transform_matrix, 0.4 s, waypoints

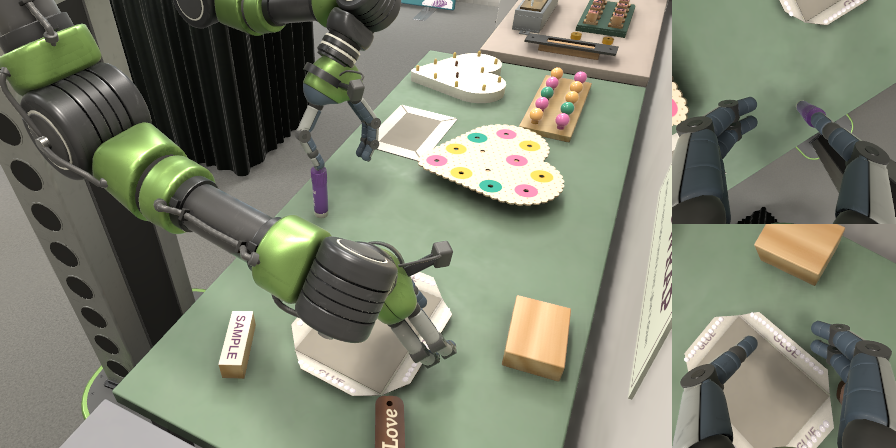R 598 -198 50, 42 35 -84, 56 -83 -7, 59, tips 0 -39 145, 12 38 147, -12 38 147. L 393 42 107, 18 -21 -96, -72 -69 2, 59, tips 0 39 145, 12 -37 146, -12 -37 147. Base. Camera 673 -654 601, -30 70 -65, 93 36 -3
right matrix: 0.715 0.560 0.418 0.598 0.441 -0.825 0.352 -0.198 0.542 -0.067 -0.837 0.050; gripper: 0.059; thumb: 0.000 -0.039 0.145; index: 0.012 0.038 0.147; middle: -0.012 0.038 0.147
left matrix: 0.671 -0.720 0.176 0.393 -0.691 -0.694 -0.205 0.042 0.270 0.016 -0.963 0.107; gripper: 0.059; thumb: 0.000 0.039 0.145; index: 0.012 -0.037 0.146; middle: -0.012 -0.037 0.147
base: 0.000 0.000 0.000

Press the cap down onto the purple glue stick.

right matrix: 0.715 0.560 0.418 0.598 0.441 -0.825 0.352 -0.197 0.542 -0.068 -0.838 0.051; thumb: 0.000 -0.038 0.145
left matrix: 0.573 -0.773 0.273 0.424 -0.746 -0.630 -0.217 0.014 0.340 -0.079 -0.937 0.118; gripper: 0.060; index: 0.012 -0.038 0.146; middle: -0.012 -0.038 0.147
